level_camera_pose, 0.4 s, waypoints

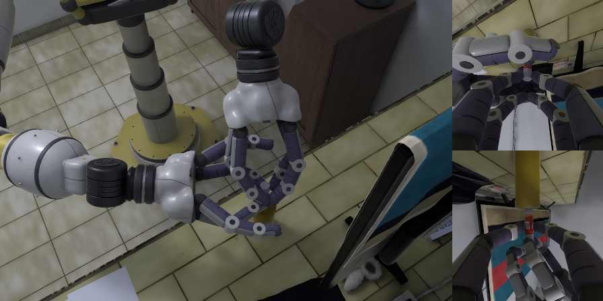R 54 813 423, 98 17 2, -2 0 100, 14, tips 29 -16 234, 29 23 234, -29 101 236, -29 -104 234. L 59 783 410, 7 80 -60, 99 0 12, 15, tips 29 20 234, 29 -21 234, -29 -9 232, -29 9 232. Camera 1003, -3 84 55, 100 4 0
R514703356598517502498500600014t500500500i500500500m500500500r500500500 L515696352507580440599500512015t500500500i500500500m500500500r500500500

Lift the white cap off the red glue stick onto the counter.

R514703356598517502498500600000t500531484i500455477 L515691352507580440599500512000t500470485i500545477m500541475r500459475
